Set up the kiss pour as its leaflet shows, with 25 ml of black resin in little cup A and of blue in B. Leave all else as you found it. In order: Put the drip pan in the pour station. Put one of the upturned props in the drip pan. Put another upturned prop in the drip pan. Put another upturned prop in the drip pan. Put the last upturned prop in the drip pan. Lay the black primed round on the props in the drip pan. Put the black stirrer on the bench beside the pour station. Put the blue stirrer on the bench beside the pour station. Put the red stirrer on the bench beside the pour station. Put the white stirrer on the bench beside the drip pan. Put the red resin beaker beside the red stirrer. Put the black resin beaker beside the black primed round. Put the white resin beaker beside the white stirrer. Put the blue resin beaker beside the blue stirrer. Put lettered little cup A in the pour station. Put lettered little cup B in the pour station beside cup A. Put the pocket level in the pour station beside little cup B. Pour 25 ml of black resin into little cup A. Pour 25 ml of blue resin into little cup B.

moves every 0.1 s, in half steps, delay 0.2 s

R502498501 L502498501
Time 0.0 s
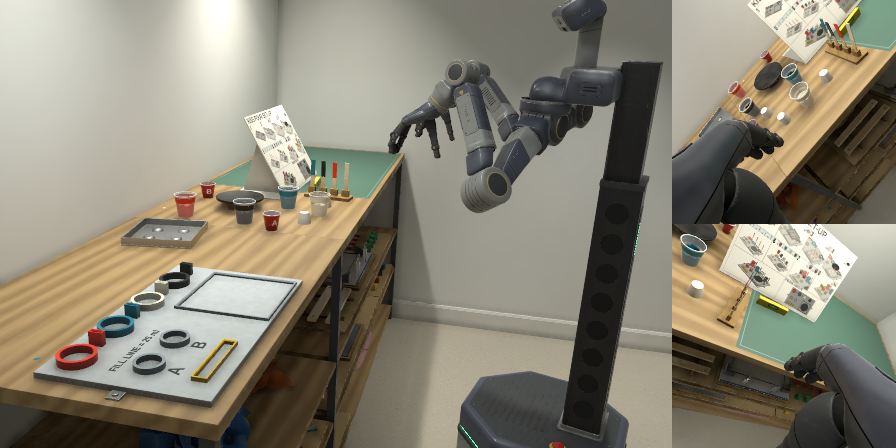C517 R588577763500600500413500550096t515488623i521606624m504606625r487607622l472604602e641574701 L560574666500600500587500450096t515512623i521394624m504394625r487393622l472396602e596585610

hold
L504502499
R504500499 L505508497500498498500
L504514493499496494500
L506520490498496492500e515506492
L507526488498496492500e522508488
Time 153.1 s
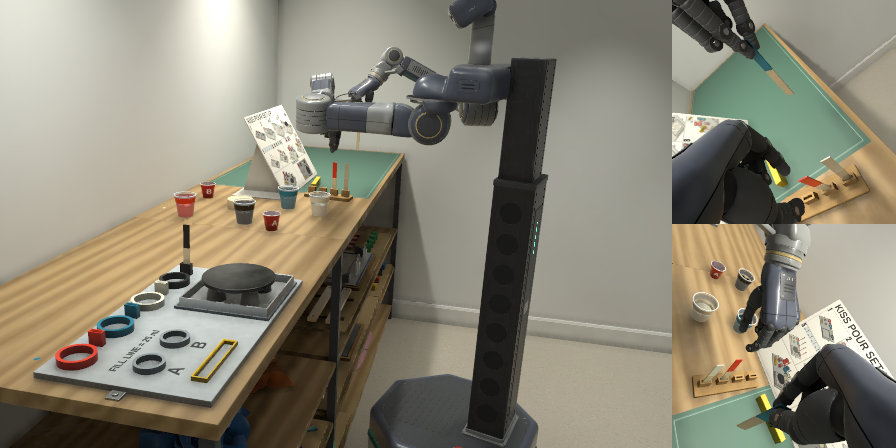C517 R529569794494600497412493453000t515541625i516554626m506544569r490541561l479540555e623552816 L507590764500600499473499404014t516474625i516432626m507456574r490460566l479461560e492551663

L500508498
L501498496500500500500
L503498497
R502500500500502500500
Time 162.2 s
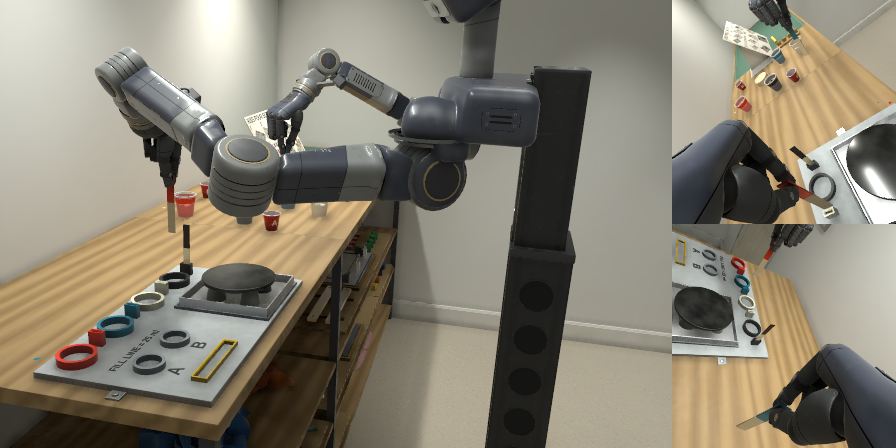C517 R473568621495600496424494436000t515541625i516554626m506544568r490541560l478540555e558552661 L426569532501600506485507401000t515461624i517448626m507456569r490459561l479460555e472549454

B495557511
B495551510
B496544509
B497536507
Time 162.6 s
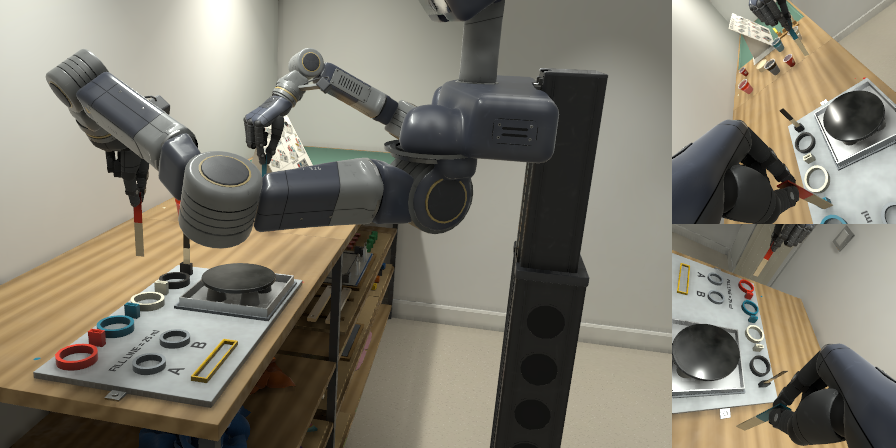C517 R465568591496600496426494433000t515541625i516554626m506544568r490541560l478540555e549552635 L421569501501600507489507401000t515461624i517448626m507456569r490459561l479460555e470549426

B498527505
B499518504
B499509502
Rt500506498
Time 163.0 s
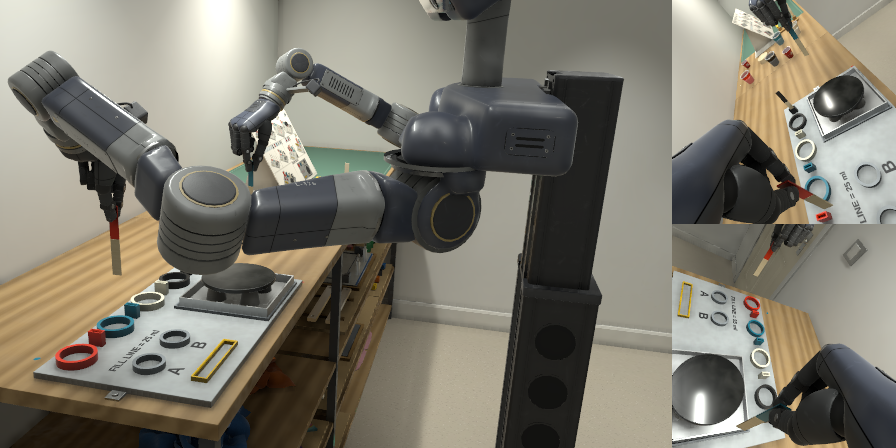C517 R461568574496600496427494431000t515541625i516554626m506544568r490541560l478540555e544552622 L419569483501600507491507401000t515461624i517448626m507456569r490459561l479460555e469549412

hold
hold
hold
hold
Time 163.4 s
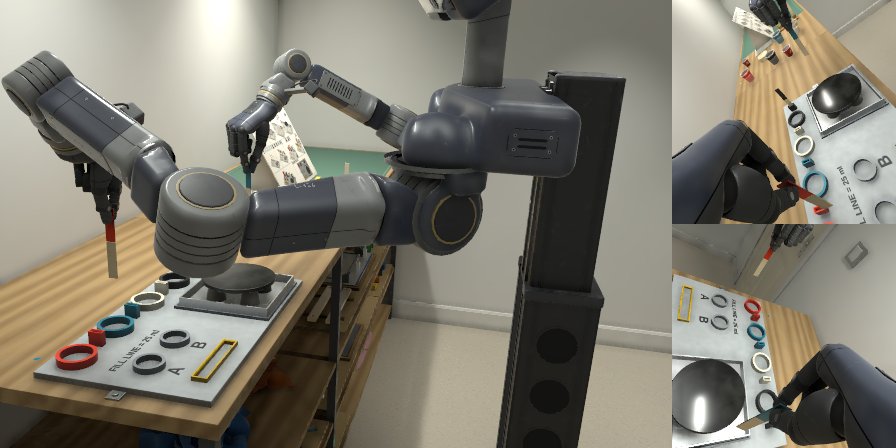C517 R461568574496600496427494431000t515541625i516554626m506544568r490541560l478540555e544552622 L419569482501600507491507401000t515461624i517448626m507456569r490459561l479460555e469549411

hold
hold
hold
R485498481500496500500 L492514510
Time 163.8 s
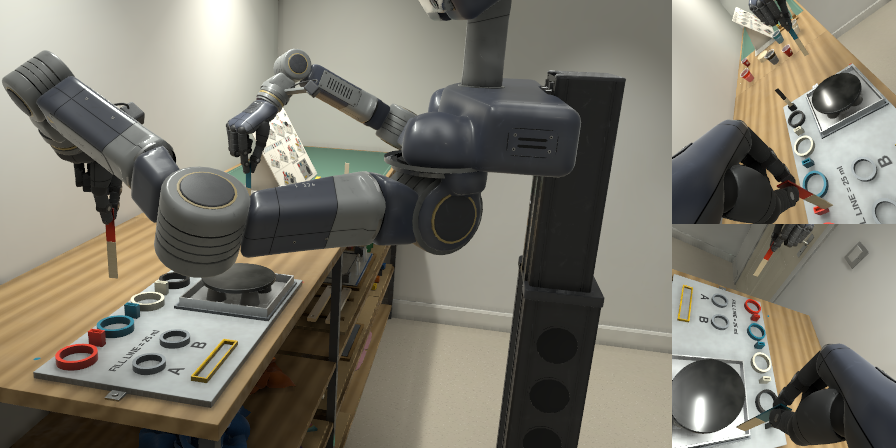C517 R461568573496600496428494431000t515541625i516554626m506544568r490541560l478540555e544552622 L419569482501600507491507401000t515461624i517448626m507456569r490459561l479460555e469549411

R463498458500492500500 L479530522
R444500440500488500500 L465544532502500501500
R433500430500484500500e414486468 L456550538
R432500424500480502500e409480459 L458556539502502501500
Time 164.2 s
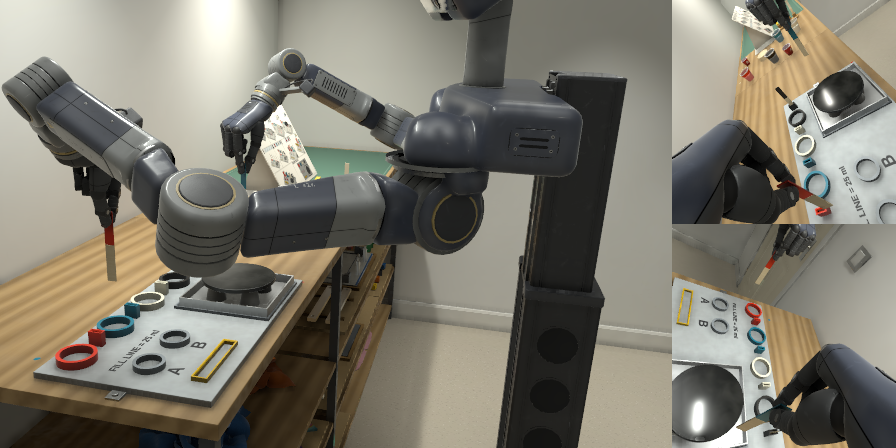C517 R457568569496600495430494429000t515541625i516554626m506544568r490541560l478540555e539552620 L417572485501600507491507401000t515461624i517448626m507456569r490459561l479460555e468551414

R434498424500478502500 L467562533502502501500
R434498426500476502500 L481558521
R434498424500476500500 L494546508
R434500424500476500500e415486422 L500526500
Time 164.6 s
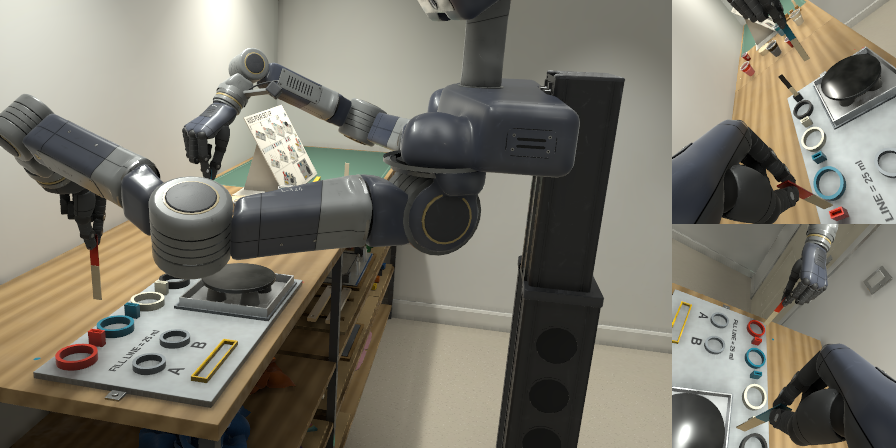C517 R439568551497600495443494418000t515541625i516554626m506544568r490541560l478540555e514548608 L407587493501600509490509401000t515461624i517448626m507456569r490459561l479460555e464557425

R432498424500476502500 L501506498500500502500
R432498426500478502500 L504498499
R435500428500482502500
R445498437499488502500
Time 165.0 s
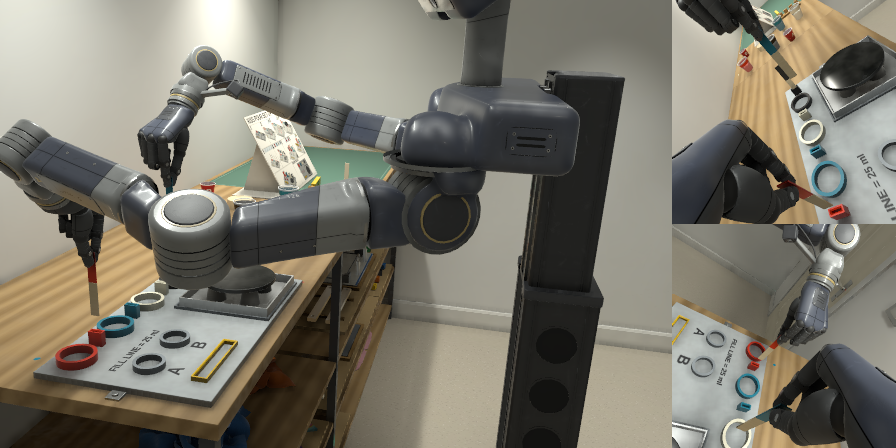C517 R426568537498600495457494410000t515541625i516554626m506544568r490541560l478540555e501546595 L406591494500600509490509401000t515461624i517448626m507456569r490459561l479460555e464559425

R459498452499492502500
R478498477500496500500
hold
R505500503500500502500
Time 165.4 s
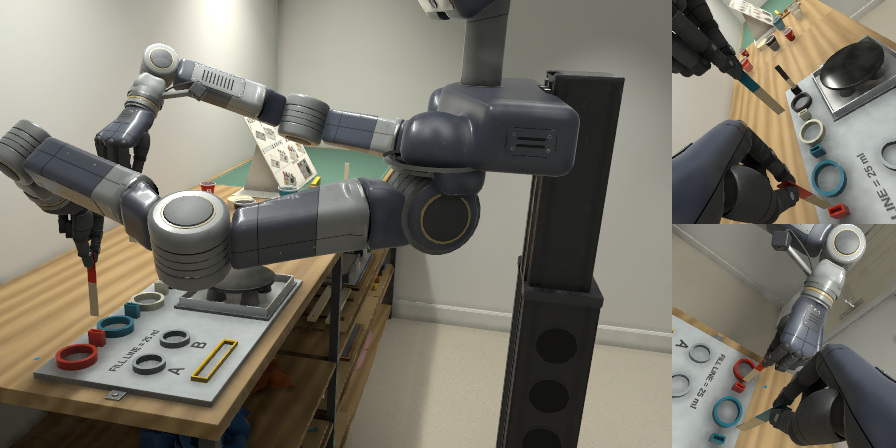C517 R413569523498600494467494406000t515541625i516554626m506544568r490541560l478540555e489543574 L406592494500600509490509401000t515461624i517448626m507456569r490459561l479460555e464559425

hold
hold
hold
hold
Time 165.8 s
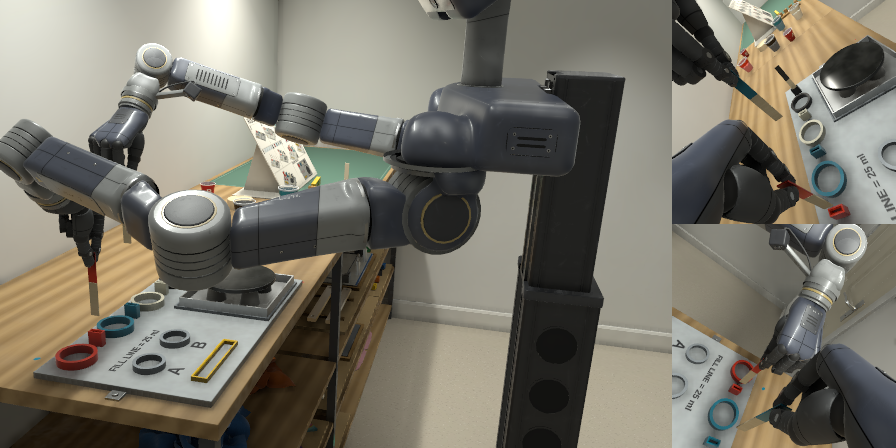C517 R412569522498600494468494406000t515541625i516554626m506544568r490541560l478540555e488543572 L406591494500600509490509401000t515461624i517448626m507456569r490459561l479460555e464559425

R504498501
R505498503
hold
hold
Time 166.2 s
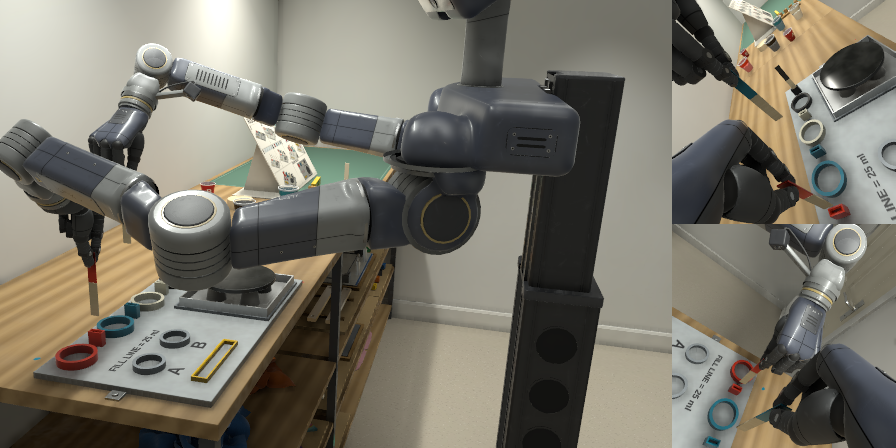C517 R412569522498600494468494406000t515541625i516554626m506544568r490541560l478540555e488543572 L406591494500600509490509401000t515461624i517448626m507456569r490459561l479460555e464559425

R504500501
hold
L502508501
L500522502
L500528502e500512506
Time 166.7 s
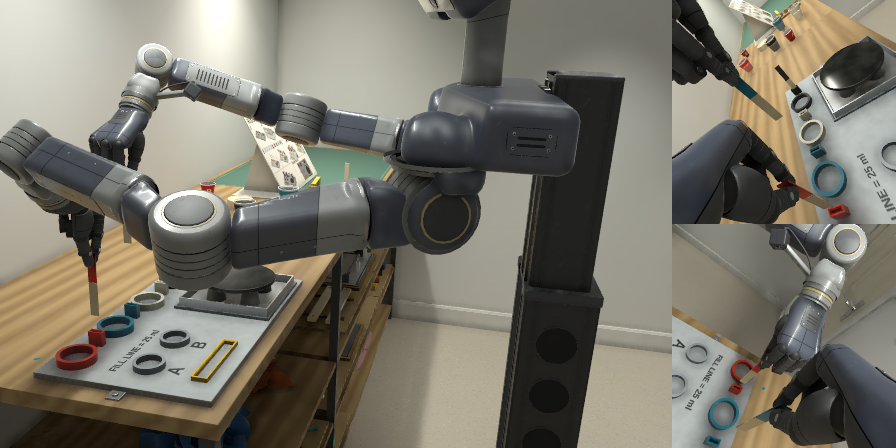C517 R412569522498600494468494406000t515541625i516554626m506544568r490541560l478540555e488543572 L406592494500600509490509401000t515461624i517448626m507456569r490459561l479460555e464559425

L500522502e501506504
L502522500e501510504
Rt502506498 L504528501e501514504
L504526501
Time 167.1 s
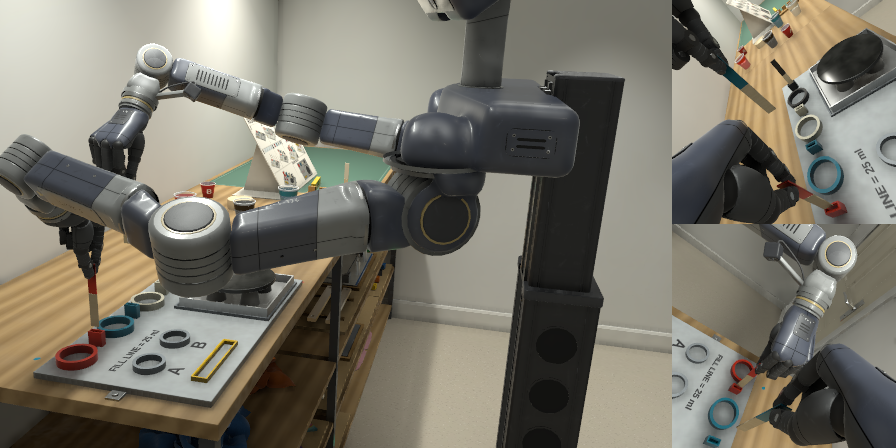C517 R412569522498600494468494406000t515541625i516554626m506544568r490541560l478540555e488543572 L405598494500600509490509401000t515461624i517448626m507456569r490459561l479460555e464562425

hold
hold
hold
hold
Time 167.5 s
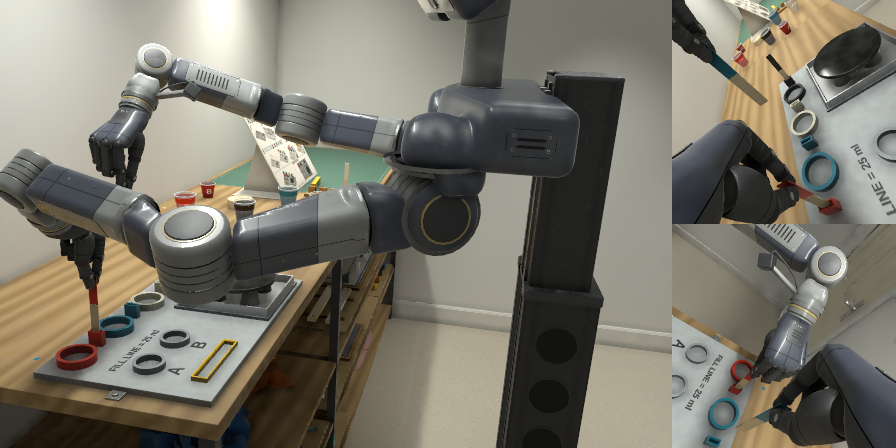C517 R412569522498600494468494406000t515541625i516554626m506544568r490541560l478540555e488543572 L405601494500600509490509401000t515461624i517448626m507456569r490459561l479460555e464563425

hold
hold
L504498501
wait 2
L504516499502498501500
L506530499503498503500
L506522499502498501500
L504506499
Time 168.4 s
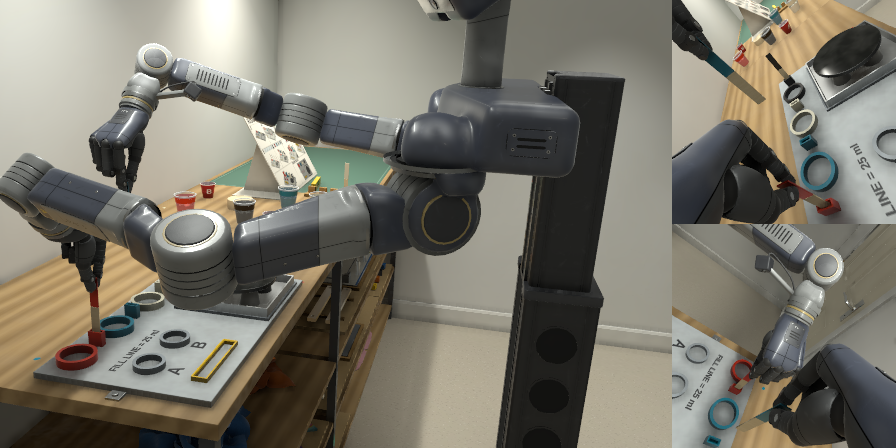C517 R412569523498600494468494406000t515541625i516554626m506544568r490541560l478540555e488543572 L406604494499600510491510401000t515461624i517448626m507456569r490459561l479460555e465565424

L502500500
hold
R504502501 Lt501497500i500504499
R504524501 Lt500499500i500501500
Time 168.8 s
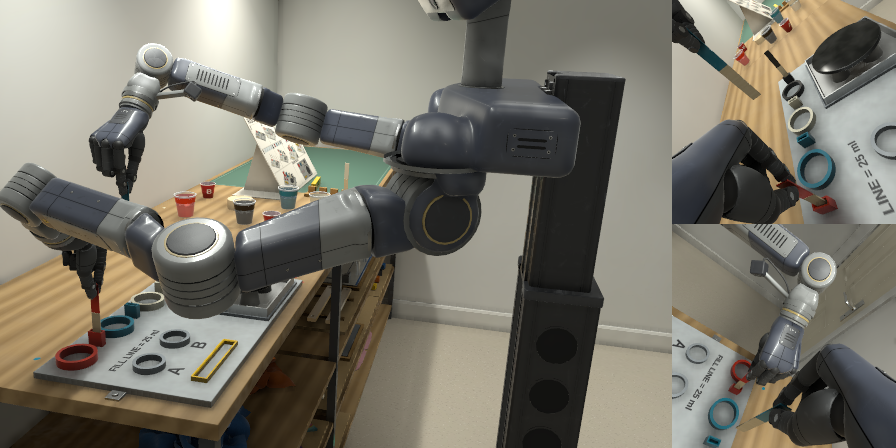C517 R412569522498600494468494406000t515541625i516554626m506544568r490541560l478540555e488543572 L406606494499599511491511401000t515460624i517448626m507456569r490459561l479460555e465567423

R502548500e500526508 Lt500501500i500499500
R502570500e501538512 Lt500502500i500498500
R502582501e503546514 L502494501t500503499i499495500
R504576501e503540512 L504468501t500504499i499494500
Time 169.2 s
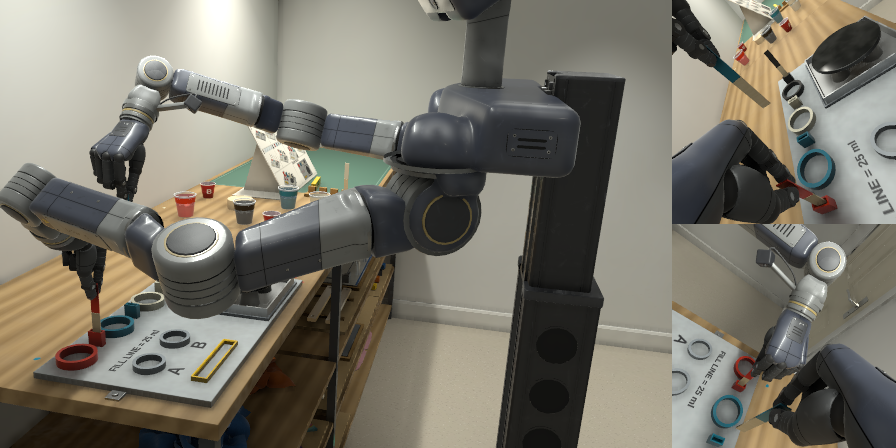C517 R412576522498600494468494406000t515541625i516554626m506544568r490541560l478540555e489546574 L406606494499599511491510401000t515462625i516447626m507456569r490459561l479460555e465567423

R504558501 L508442498498496500500t500510499i498485500m500500502r500500502l500500502
R506532500 L518442483494482500500t500508500i498484500m500500504l500501503
R504508501 L532454469491472498500t501504500i499489499m500500504r499500503e519474444
R504498499 L543468456491468498500i500497499l501501503
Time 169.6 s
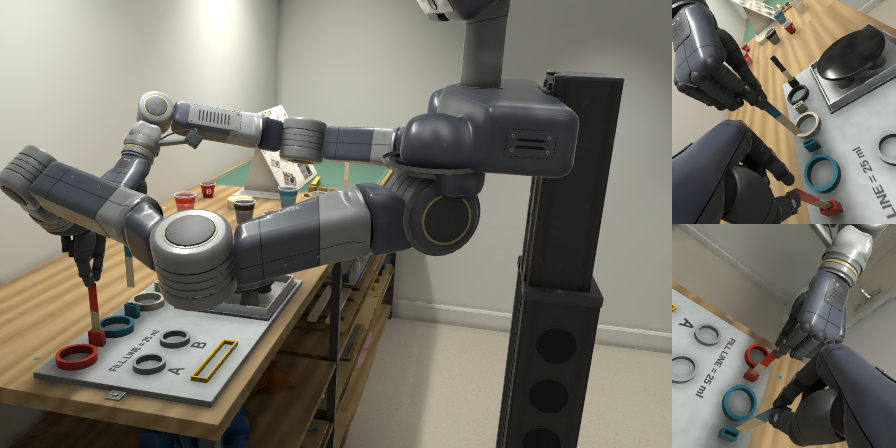C517 R412591522498600494468494406000t515541625i516553626m506544568r490541560l478540555e490554577 L407598493499600509494509401005t514469624i515441627m507456570r491459561l478460556e465564422

L549480451491468498500m500500502r500500502l500500502
Rt500505499i501493498 L550490452493470498500i500502500r500500502
L544496460493478498500l500500501
L525498477495488497500r500501501
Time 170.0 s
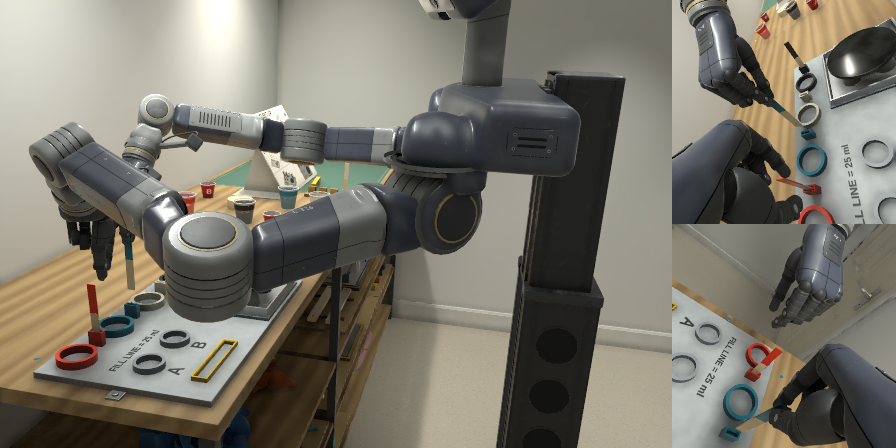C517 R412591522498600494468494406000t515540625i516553626m506544568r490541560l478540555e490555577 L417592482499600502521502402010t515471624i515435625m507456574r490459565l478461559e474560403

L509498494r500501501
hold
hold
hold
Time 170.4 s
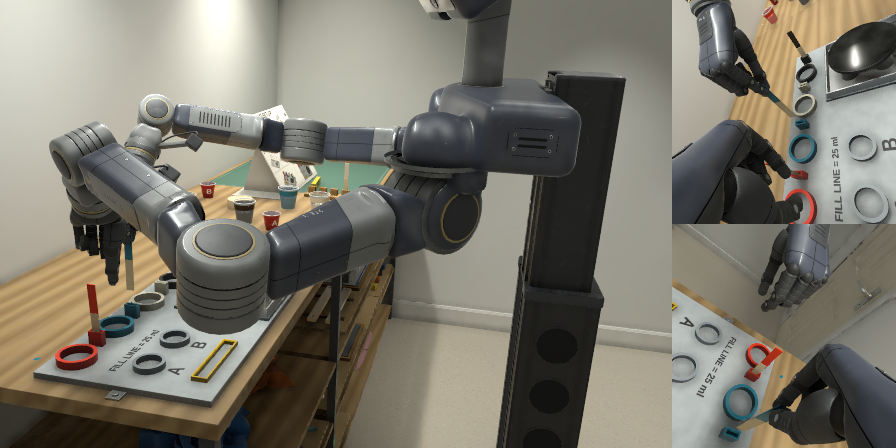C517 R412592522498600494468494406000t515540625i516553626m506544568r490541560l478540555e490555577 L420592479500600500526500403010t515471624i515436626m507456574r490460566l478461560e476560400

hold
R504520501
R505542503
R503546503
R502538501
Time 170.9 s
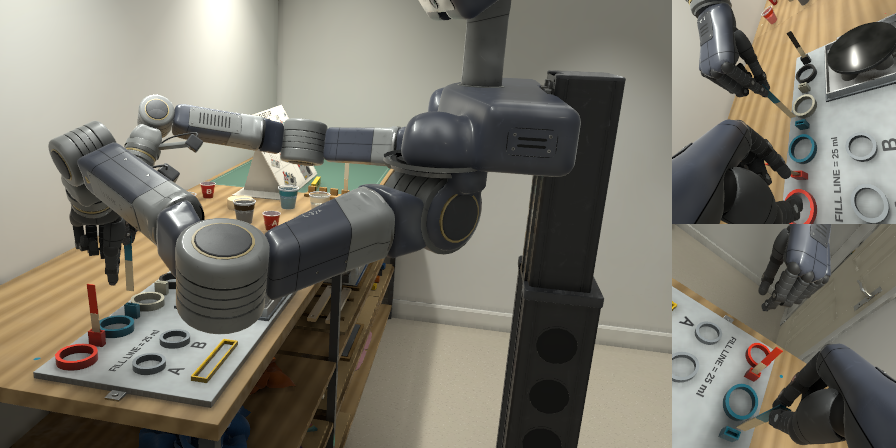C517 R412593522498600494468494406000t515540625i516553626m506544568r490541560l478540555e490556577 L420592479500600500526500403010t515471624i515436626m507456574r490460566l478461560e476560400

R504522499t502507498i501494498
hold
hold
hold
